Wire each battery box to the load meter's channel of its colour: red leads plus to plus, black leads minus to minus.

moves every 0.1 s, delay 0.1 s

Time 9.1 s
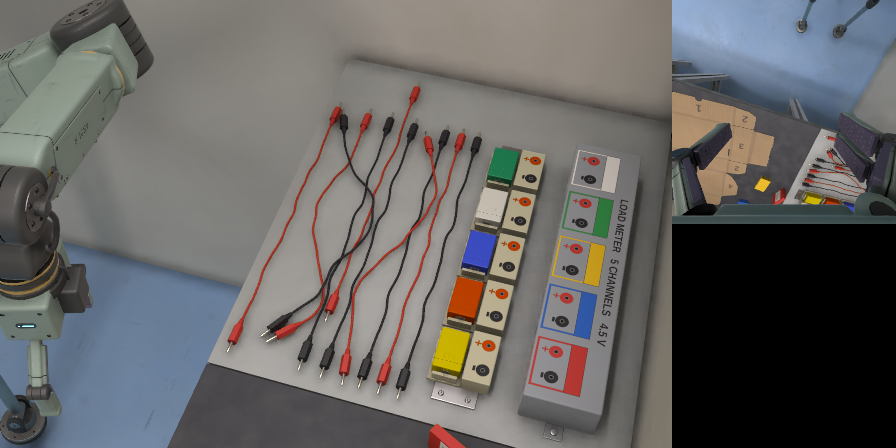C549 R425712383500600500496500600120e427678469

hold
B504501500
B515503500
B529505500
B543508500
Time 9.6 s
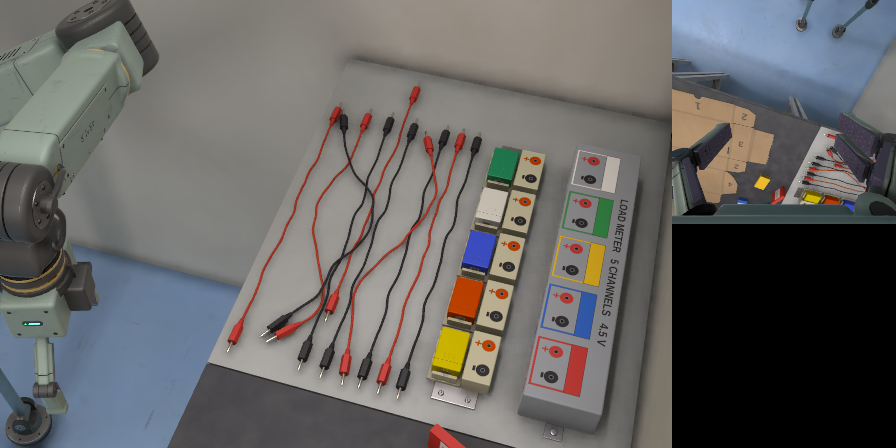C549 R430711384501600500496500600120e433678470

B552510500
B559511500
B561511500
B558511500
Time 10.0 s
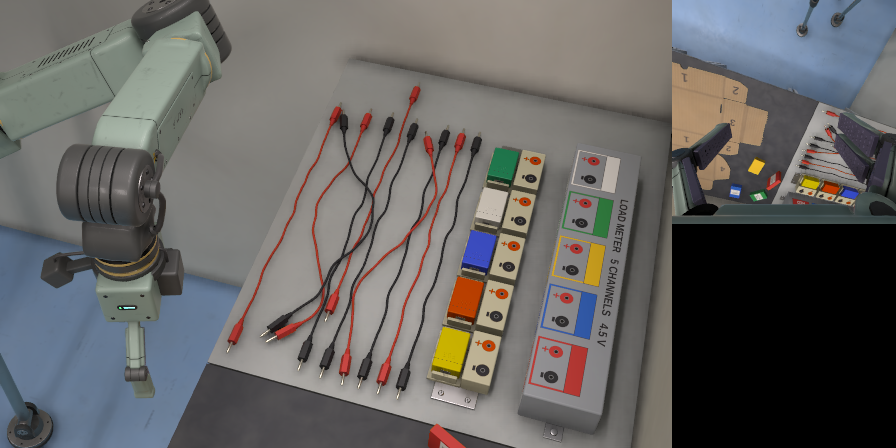C549 R455712390500600500496500600120e457678475

B552510500
B542508500
B531506500
B516503500
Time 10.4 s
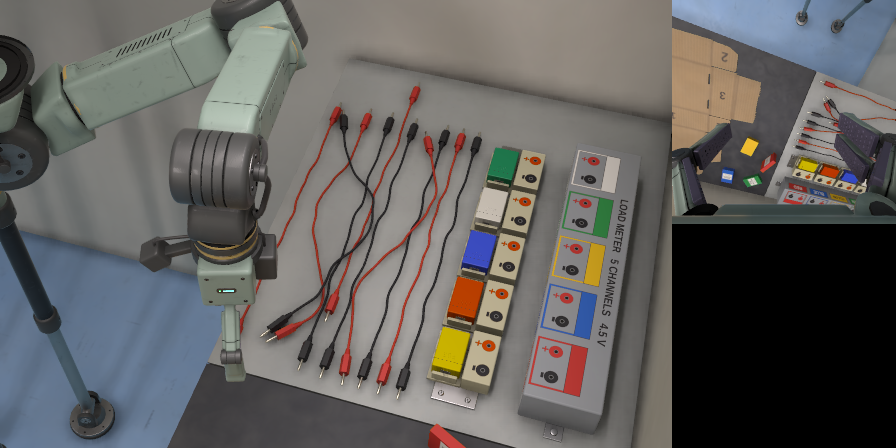C549 R474712394500600500496500600120e476678480

hold
hold
hold
hold
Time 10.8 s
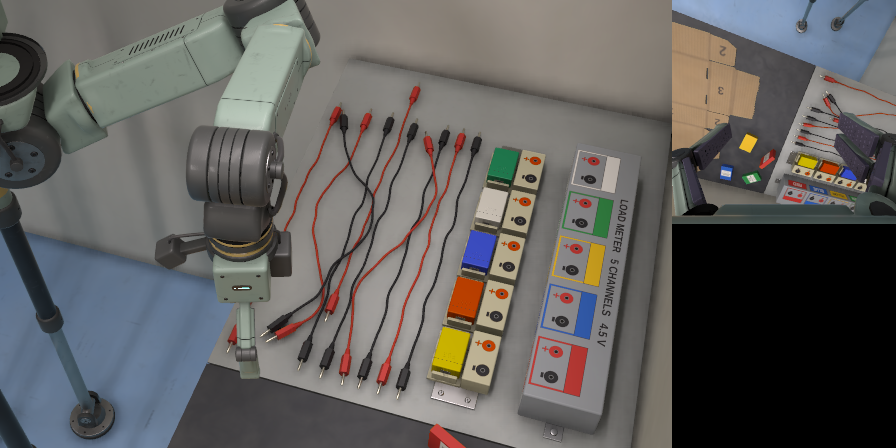C549 R474712394500600500496500600120e477678480

hold
hold
R504502507500499500460
R509504514500498500460
R514505522501494499460
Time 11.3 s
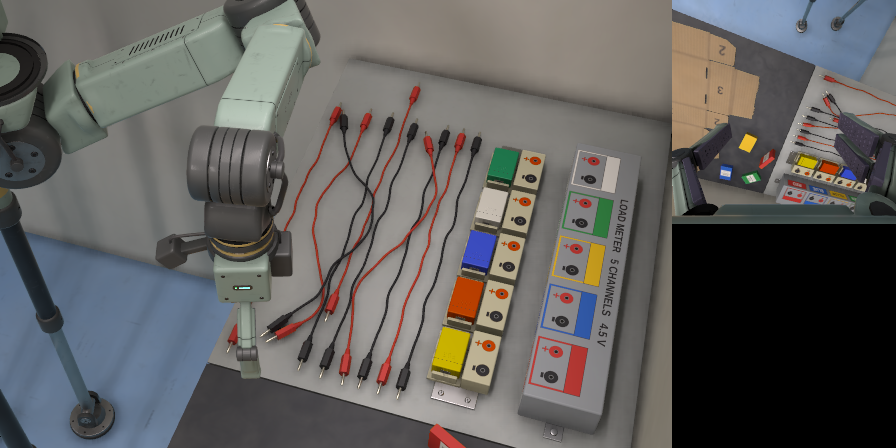C549 R476712396500600500495500600117e477679483

R517507527501491498460
R522509534502488497460
R526510540502486497460e483490539
R529511545502485497460e480488540
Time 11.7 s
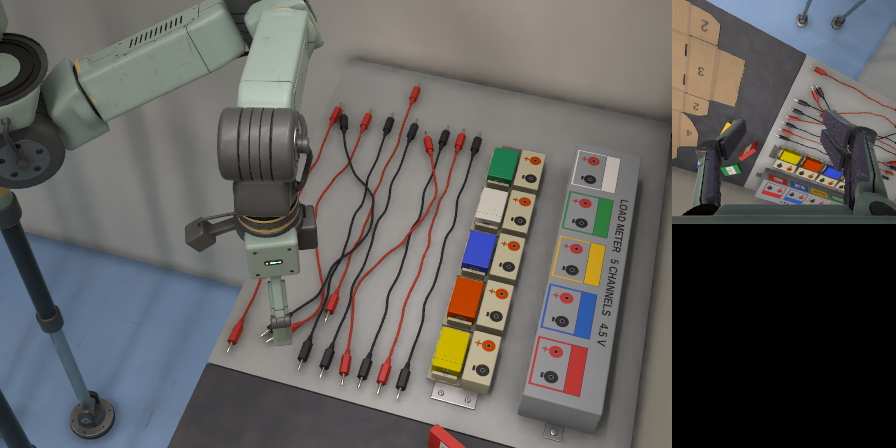C549 R484716408503600502481499598084e473679496

R530511546502484498460e482497537
R531512546502484498460
R531512547502484499461
R530511546502485499500
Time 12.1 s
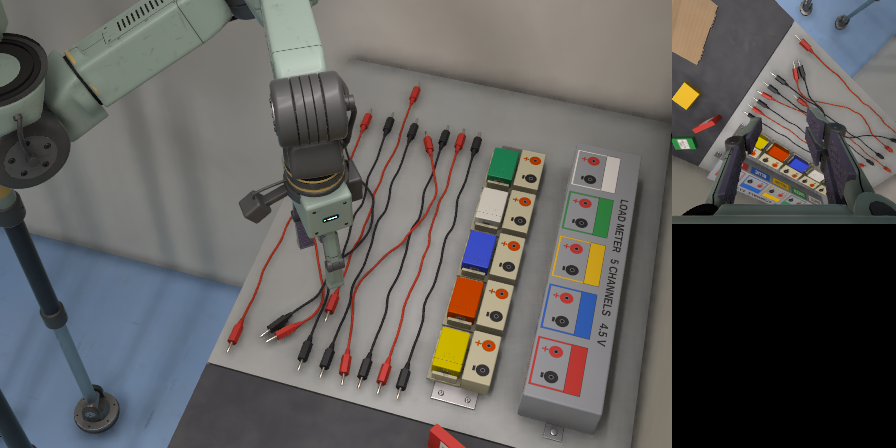C549 R496721429505600506459497591047e465680511

R530511545501485499500
R530511545501486500500
R531511547501485500500
R530511546500486500500
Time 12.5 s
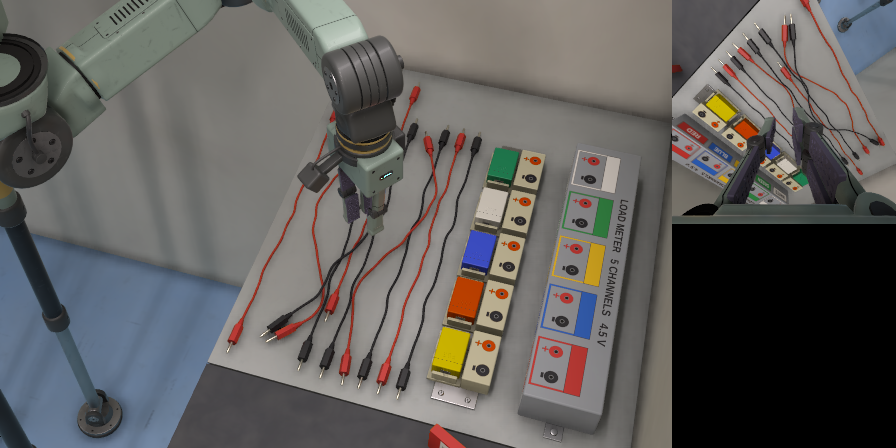C549 R509725448503600508440496580022e460683520

R530511546500486500500
R531512547500487500500
R531511546500487499500
R530511546499487499500
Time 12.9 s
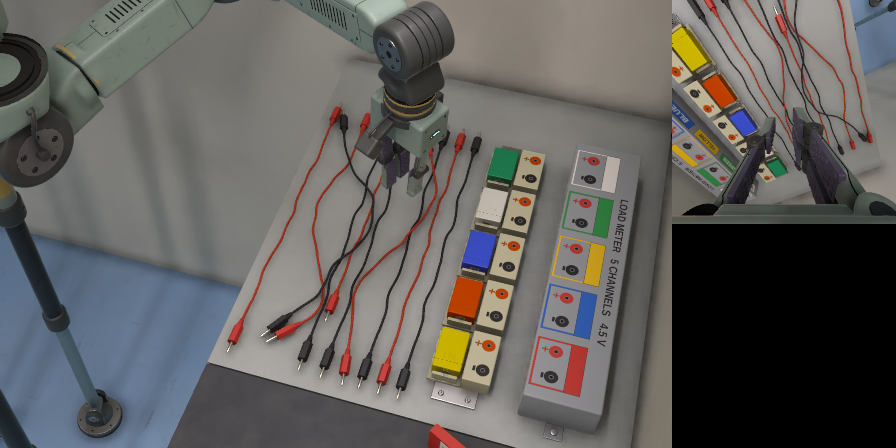C549 R522730469501600508425496566022e457687525

R530512546499487499500
R530514545500487499500
R529516543500487499500
R527520540500488498500
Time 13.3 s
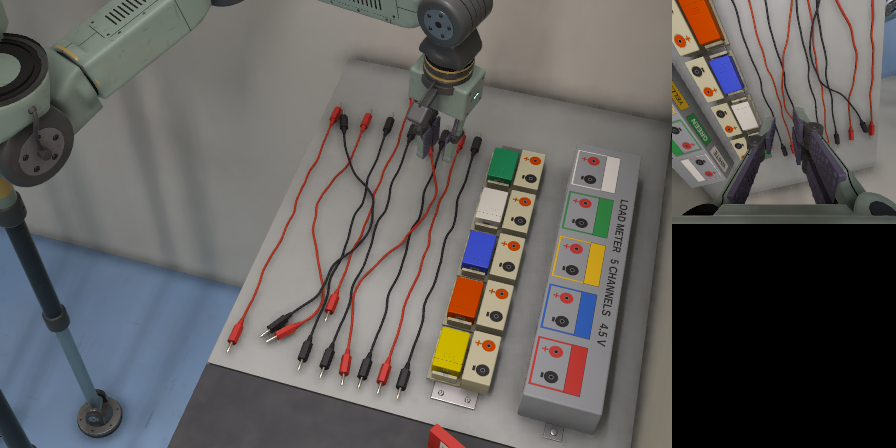C549 R535736489500600507413497550022e456691527

R525523536500489498500
R522524531500490498500
R517522524500492498500
R514519520500493498500
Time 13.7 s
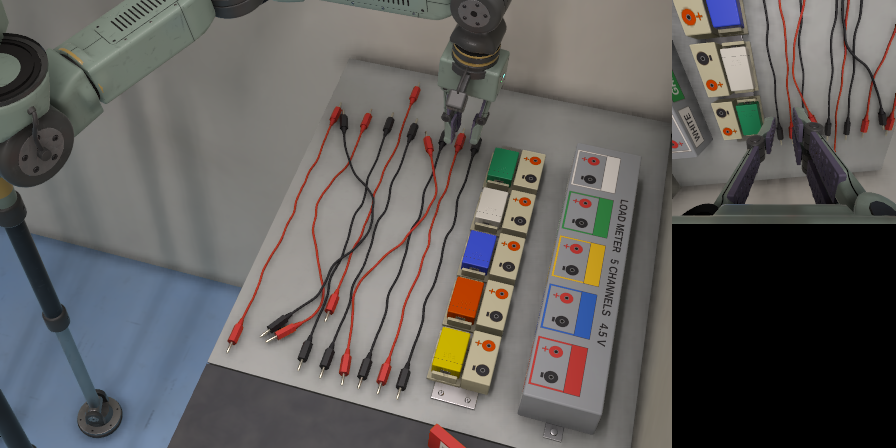C549 R544746504501600506406499535022e458696527

R512516516500494499500
R510512513
R507509509
hold
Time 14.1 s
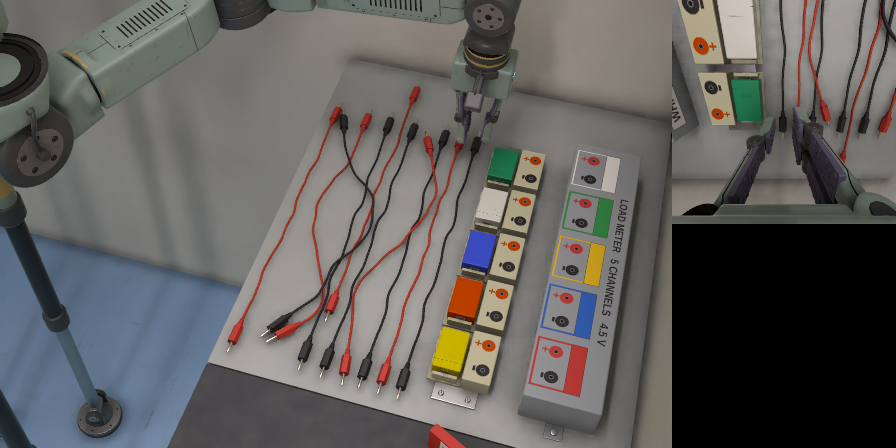C549 R549752511501600506404499529022e460699525

R501501501
R500500500
hold
R500501500
R501506502
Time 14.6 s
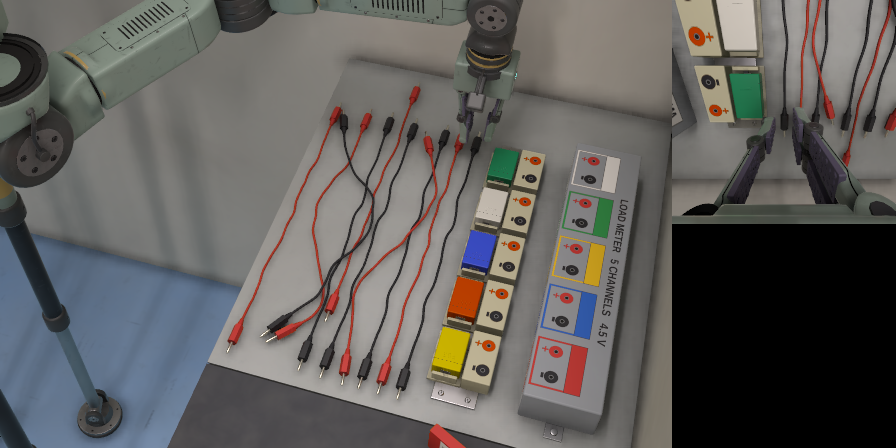C549 R549753511501600506404500529022e460699525

R502512503
R502516503
R501516502
R500515501
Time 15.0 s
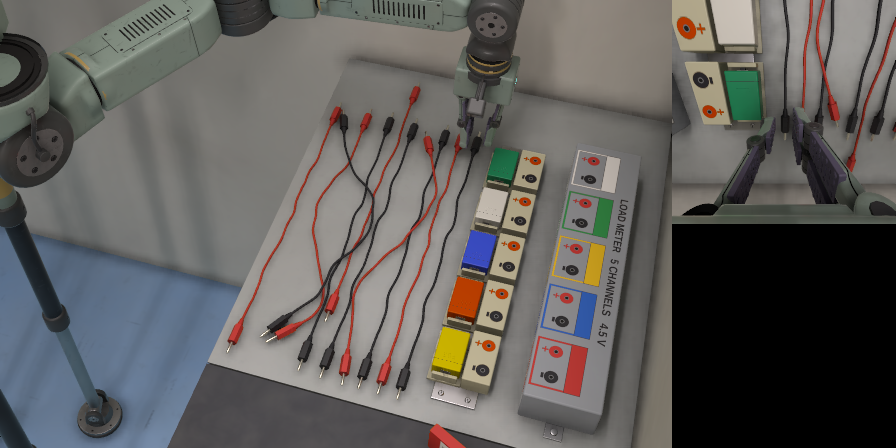C549 R550758512501600506404500529022e460702525

R500515500
R502510499
R502506499
R502504500
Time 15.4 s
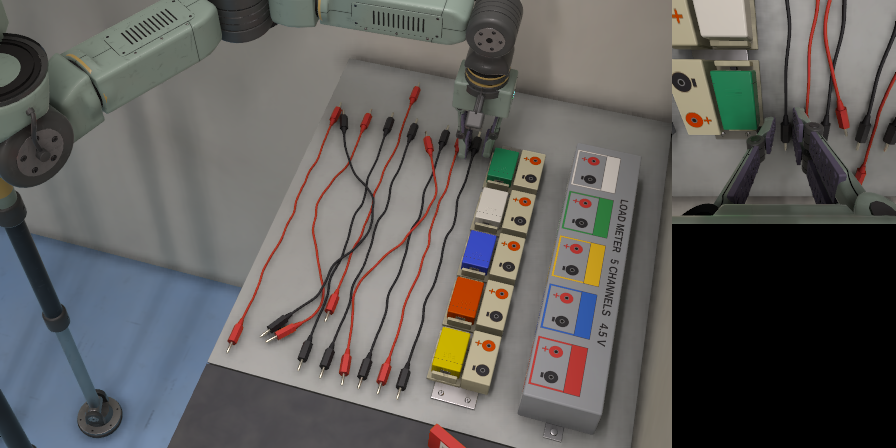C549 R550763512501600506404500529022e461705525

R501504500
hold
hold
R500502500499500500488
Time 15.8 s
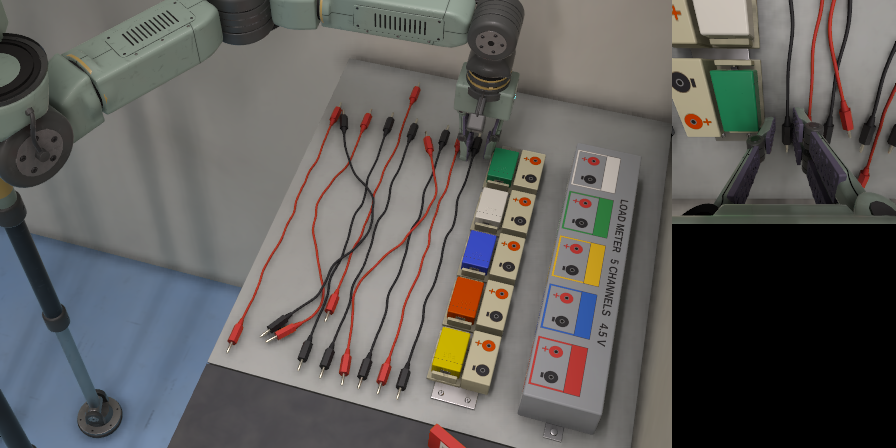C549 R551764512501600506404500529022e461705525

hold
hold
hold
hold
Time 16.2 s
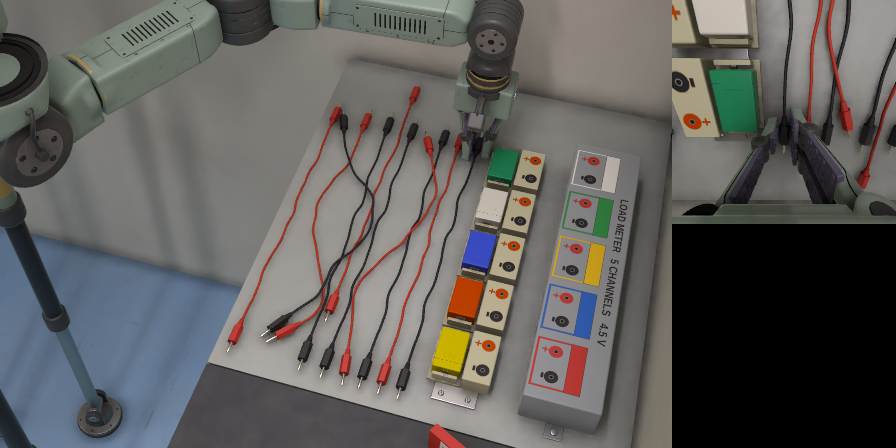C549 R550764512501600505404500529013e461705525

hold
R501501499500500500497
hold
hold
hold
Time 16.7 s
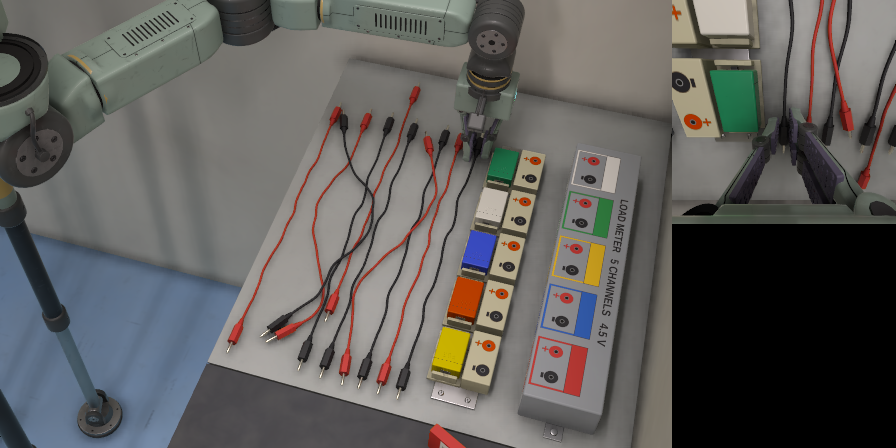C549 R551764512501600505404500529012e461705525

R500501500
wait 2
R499494495499502500500
R497486490496505500500
R493477487491512500500
R489471486487518501500
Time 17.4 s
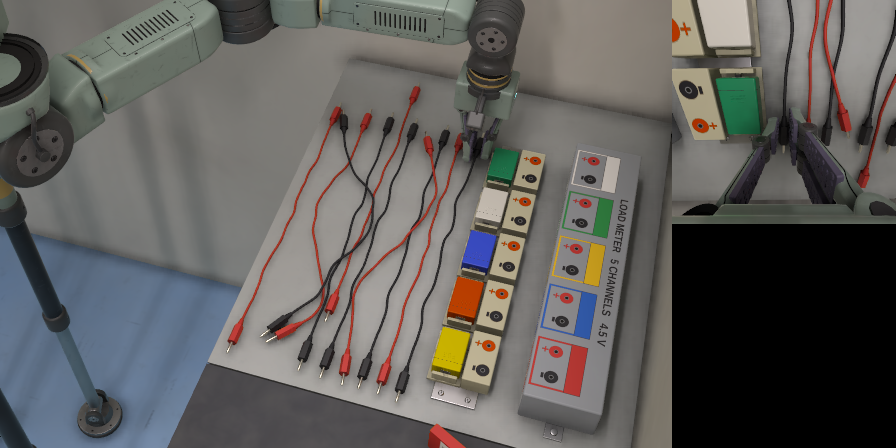C549 R550760509501600501406501534012e460704526

R485466485484521500500
R481463484483522500500
R474461481482523500500
R469461477483521500500
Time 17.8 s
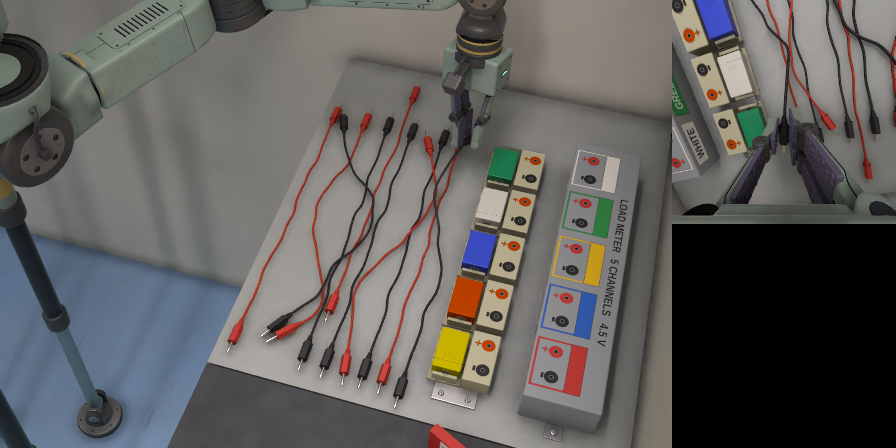C549 R543745503498598478421512560012e455702531

R464464473483517500500
R460467470484513502500e482497515
R460471468485506507500e484495512
R461472464486499511500e488499509
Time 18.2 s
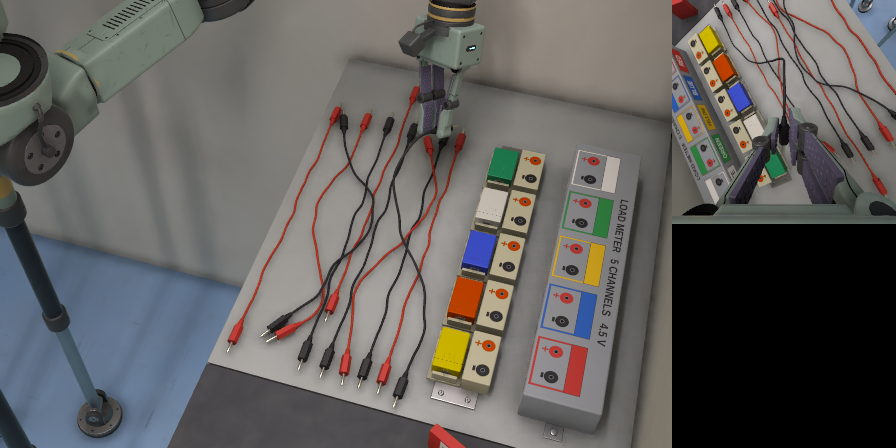C549 R527730491491590457436528572012e448701537

R468477463487492516500e496504504
R474481462488487521500e499506501
R482487465489485522500e503507499
R488492468490484522500e501510500
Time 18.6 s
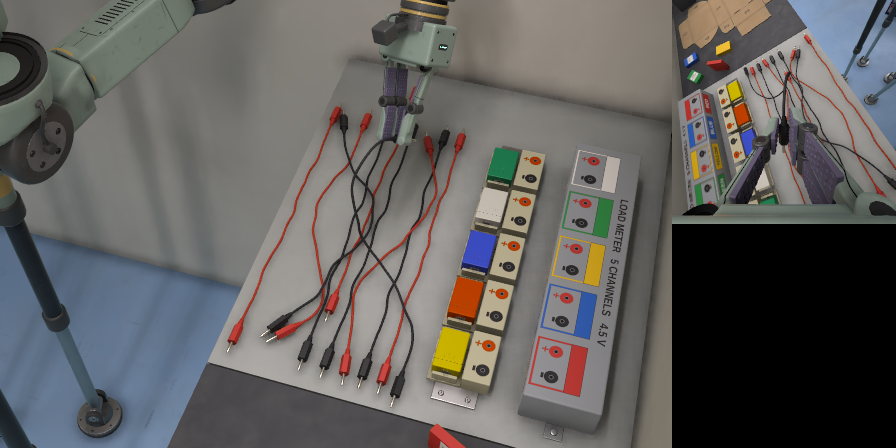C549 R514721475478577440421523558012e446703538

R494496469490484523500e502512499
R497498470490484523500
R501500470489484523500
R503502470489484521500
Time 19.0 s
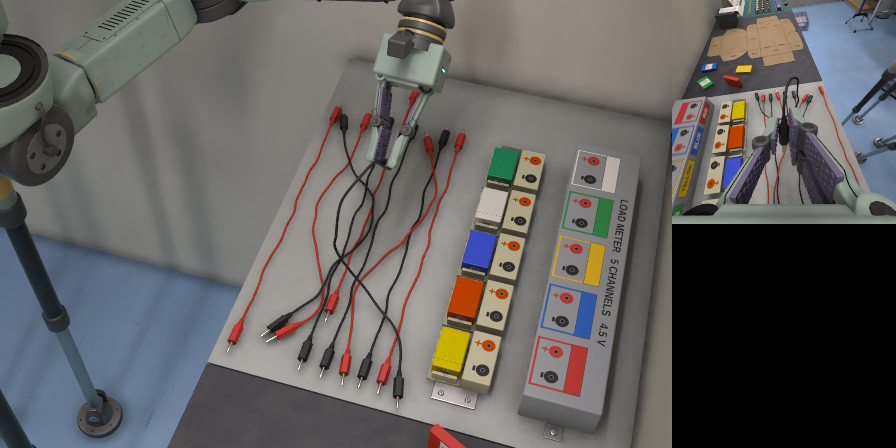C549 R512719462472558424406501535012e447708538

R505504469488484520500
R506505467487483519500
R508508464487482518500e491526504
R509509462487480515500
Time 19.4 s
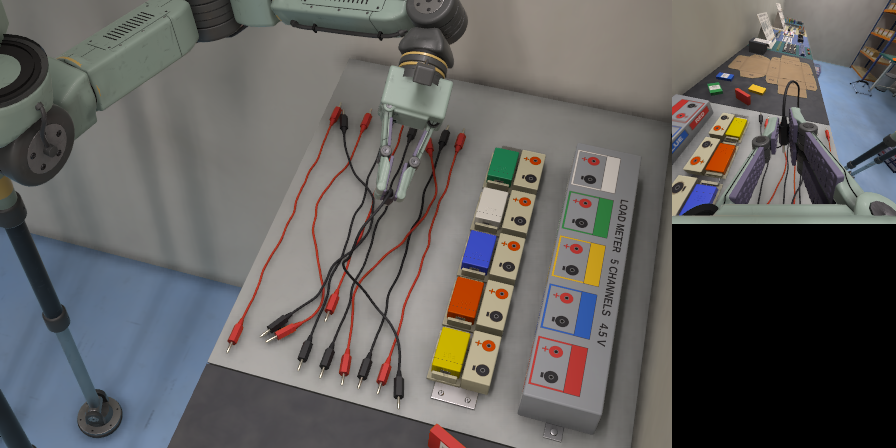C549 R515721448479536409404477514012e446719538

R510510459487478510500
R512511457488475506500
R514511458491473501500
R516511460494472497500
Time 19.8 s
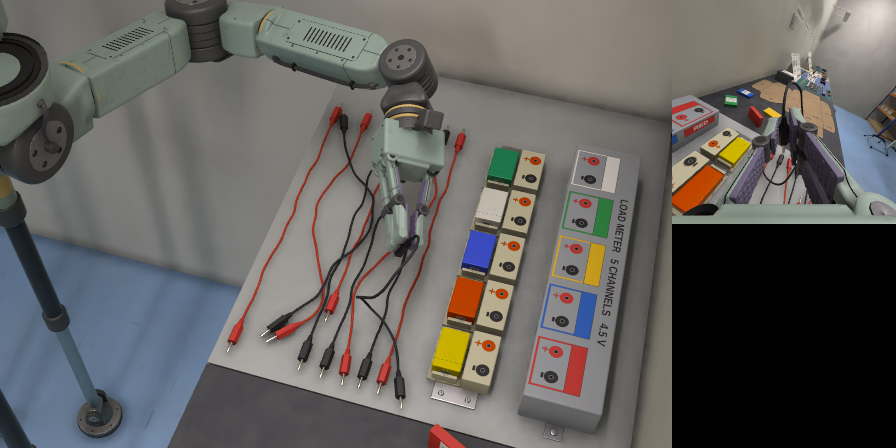C549 R520725430506517402407464488012e440729540

R520511468498472493500
R524512474501472491500
R524511481503473490500
R523511485504473490500e529409481
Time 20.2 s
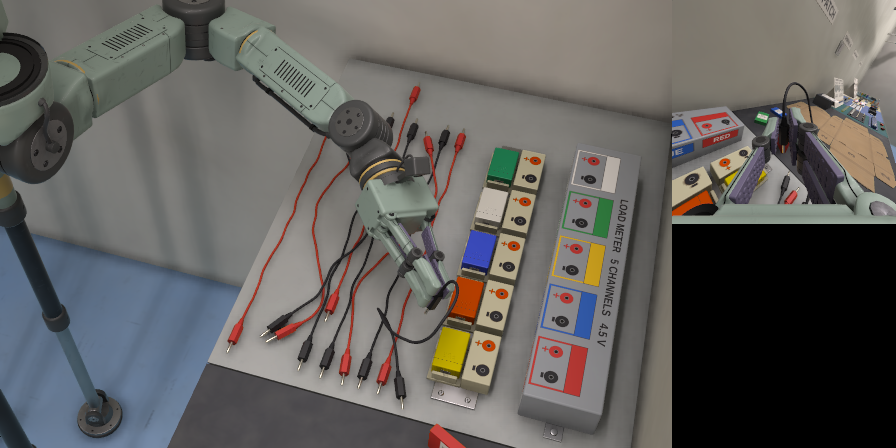C549 R529730417545512412416472453012e444715540

R522509489505473490500
R522509491507472490500
R521507492508472491500e538452444
R519506492508472492500e536485450
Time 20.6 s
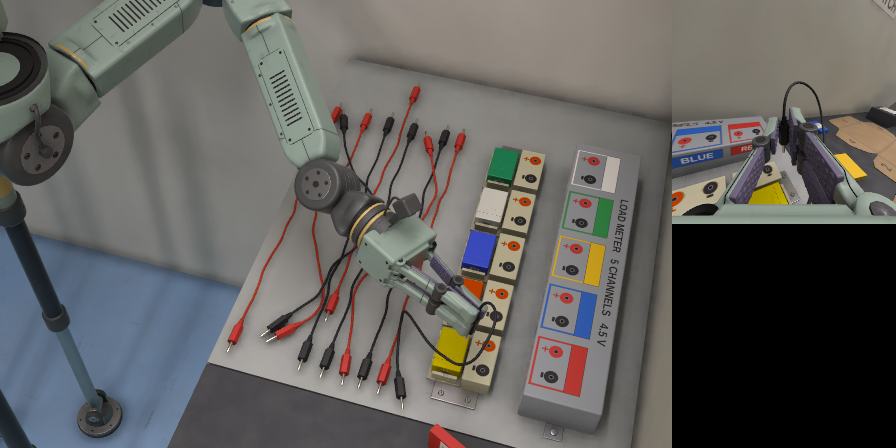C549 R538734412576509436438486423012e459686522

R517506492508472493500e535500451
R517507491508475495500e532506450
R524507489506484497500e524509461
R531507489e515511475
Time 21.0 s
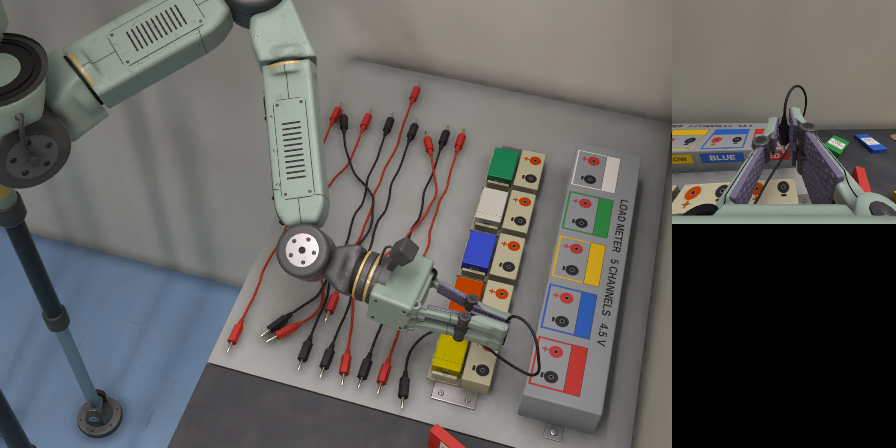C549 R546737409595507468469499405012e472688503

R532506491501498499500e510510484
R527505491e508509486
R519505493
R512505495
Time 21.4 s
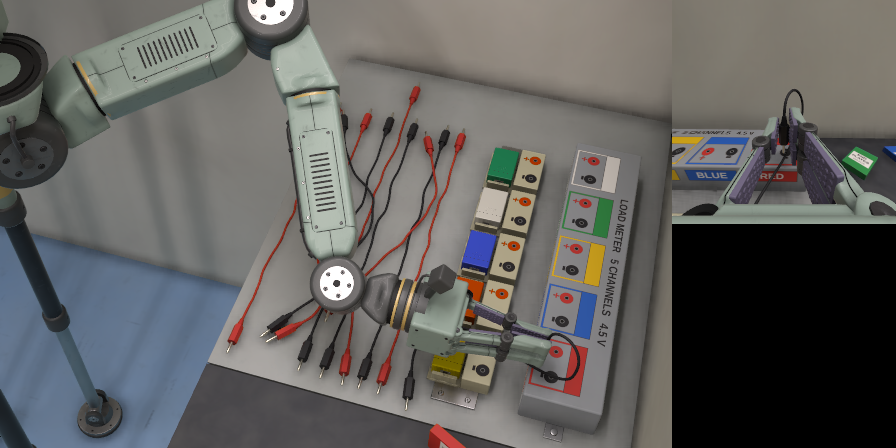C549 R558740405596507472472500404012e476692497

R506504498
hold
hold
hold
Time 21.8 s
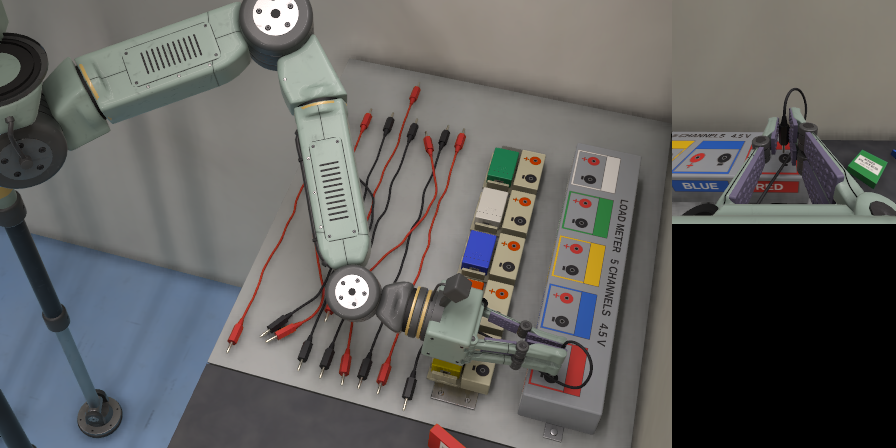C549 R561741404596507472472500404012e476693497

hold
R499502499
R498505499
R498506499
R499505500
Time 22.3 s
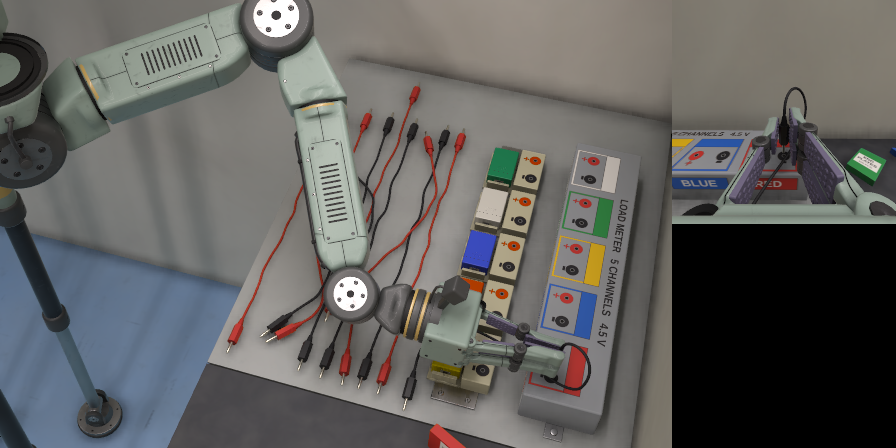C549 R560743404596507472472500404012e477694496

R500505500
R500505500
R500505500
R500506500
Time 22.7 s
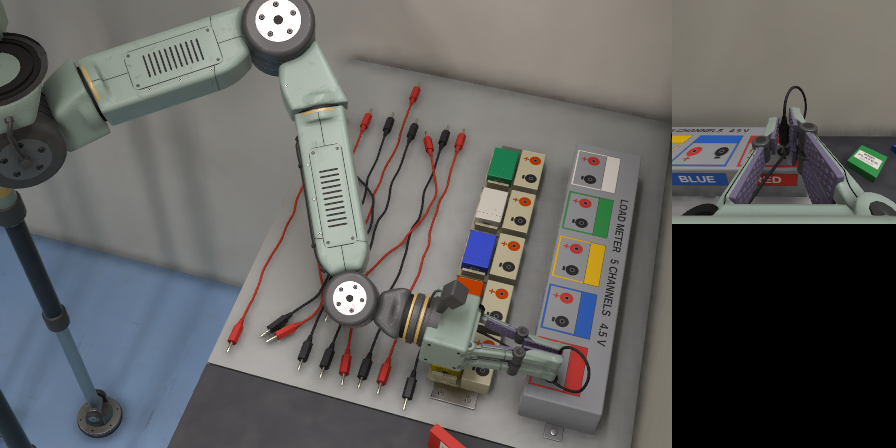C549 R560744404596506472472500404012e477696496

R500506501
hold
hold
R500506500500500501494
R500512500500500501494
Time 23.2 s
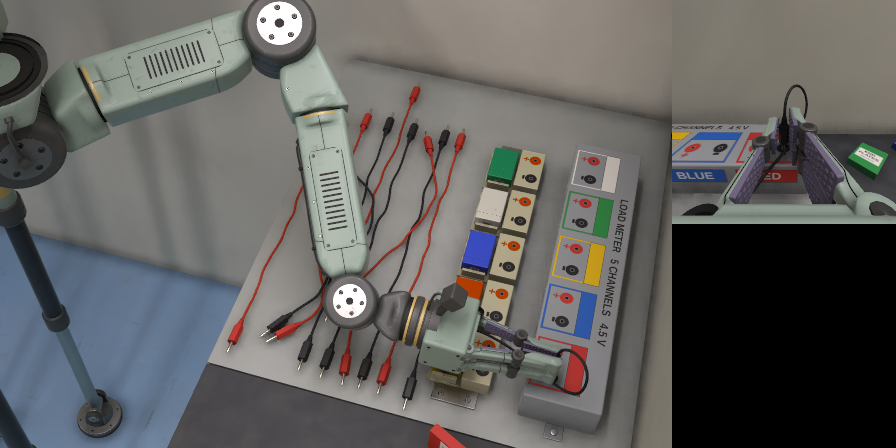C549 R560746404596507471471500404012e477697496

R500514500500500500494
R500514500
R500516500
R499521500
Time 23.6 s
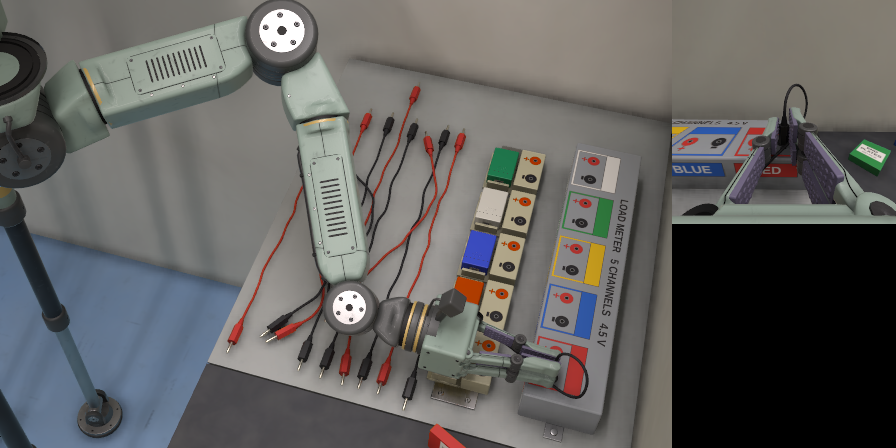C549 R560748404596504472472500404012e478701496

R499522500
hold
hold
hold
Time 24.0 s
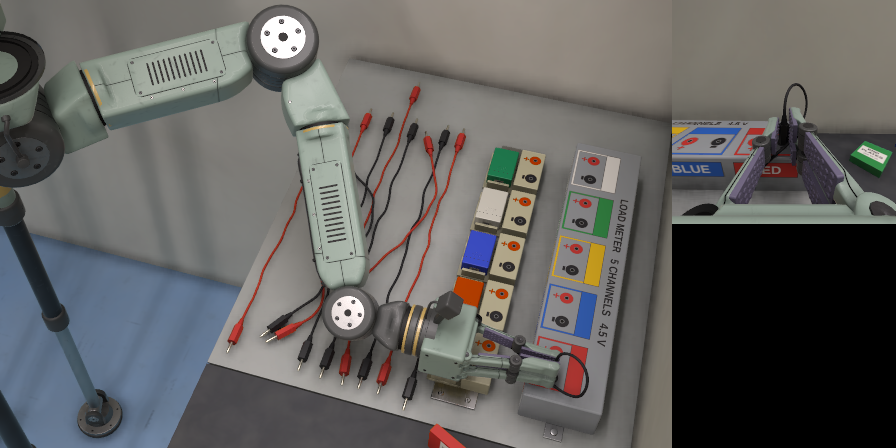C549 R560749404596501472472500404012e478703496

R500513500e500493498
R500506500
R499501500
R499499500
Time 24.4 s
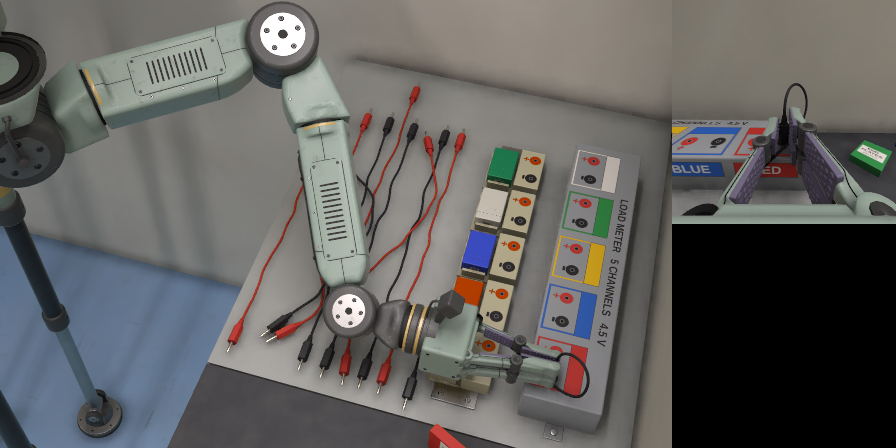C549 R560748404596504472472500404012e478699496

R499498500
hold
hold
R499498500501500500510
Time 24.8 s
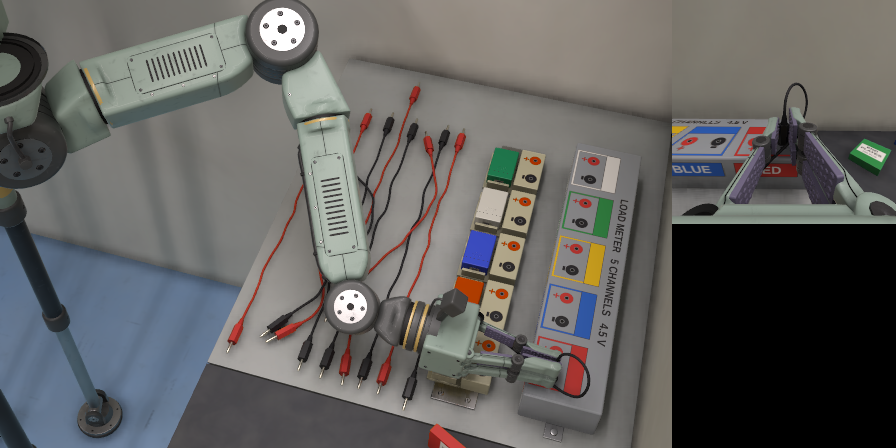C549 R560748404596506471471500404012e478699496

hold
R499499500
hold
R496500502
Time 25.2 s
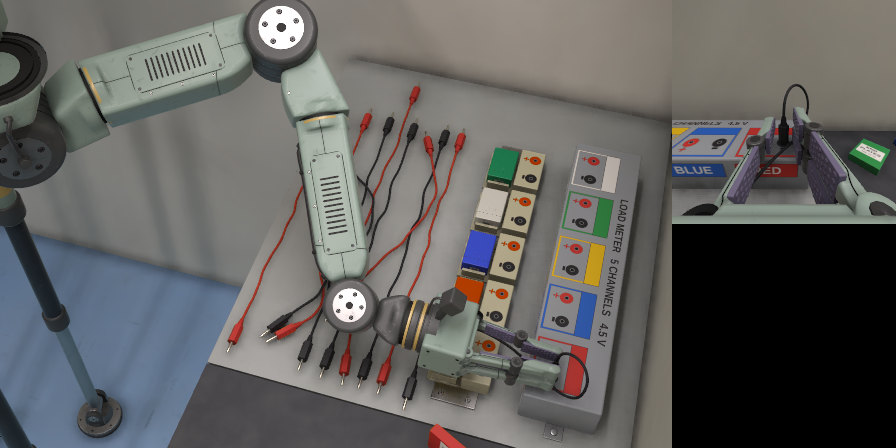C549 R560748404596507472471500404022e478698496

R489498504
R483494505499499502500
R480489505497497504500
R483483505495493508500
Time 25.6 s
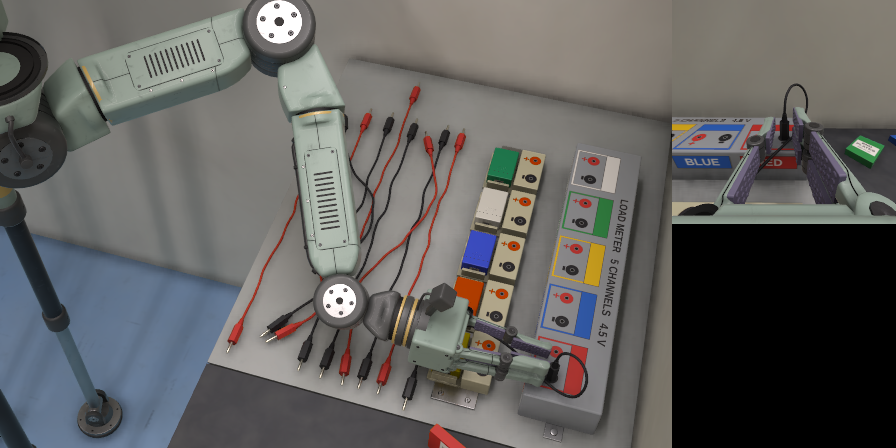C549 R555746406596508472472499404022e476695499

R489481504492488513500
R493479501489485517500e499482491
R495479500489484519500
R494480501489484519500
